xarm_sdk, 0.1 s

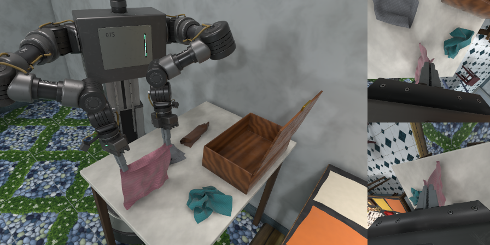R 502 -141 211, 28 18 -94, -89 -33 -33, 2. L 431 53 210, 27 0 -96, 91 33 26, 2. Base. Camera 1117 -230 822, -73 38 -57, 44 90 4
right.set_servo_cartesian([502.0, -140.6, 211.3, -160.9, 3.7, -68.5])
right.set_gripper_position(19)
left.set_servo_cartesian([431.4, 53.4, 210.3, 165.1, 5.1, 108.8])
left.set_gripper_position(19)
base.move(0.0, 0.0, 0.0)

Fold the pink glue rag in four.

right.set_servo_cartesian([476.8, -149.9, 187.2, -162.5, 3.5, -68.6])
right.set_gripper_position(0)
left.set_servo_cartesian([407.0, 44.3, 187.2, 165.7, 5.5, 108.9])
left.set_gripper_position(0)
base.move(-0.2, 0.0, 0.0)
